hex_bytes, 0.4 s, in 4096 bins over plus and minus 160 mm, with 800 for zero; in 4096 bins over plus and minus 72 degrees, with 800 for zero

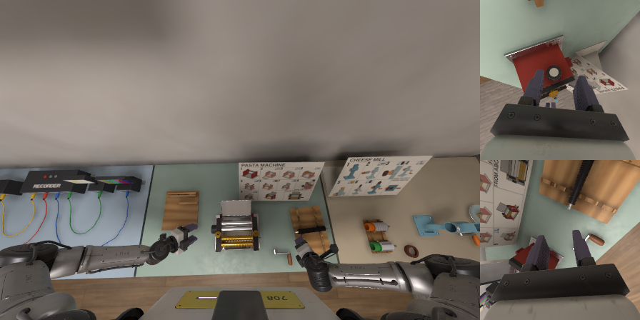R 282 809 -95, 7 91 41, 60 29 -75, 42. L -224 840 -46, 57 73 37, 7 -50 86, 52. Base. Head 0 69. Camera 1876, 0 93 36, 100 0 0

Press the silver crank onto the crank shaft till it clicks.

6C896185C8197F2AE58D89018875268B4AB0877719800800800800800
